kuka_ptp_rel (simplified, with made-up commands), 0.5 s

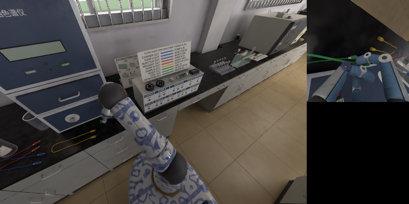R joints -23 48 -22 92 63 54 -119, 581 198 60, 5 51 -86, 11 85 51, 13, tips 0 29 103, 8 0 128, -8 0 128. Torso joints 544. Base. Head -30 47. Camera 10 112 748, 59 -34 -73, -50 -87 0

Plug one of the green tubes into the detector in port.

PTP_REL {A1 -12.97, A2 -12.14, A3 -9.37, A4 5.83, A5 -2.64, A6 -11.04, A7 34.46}
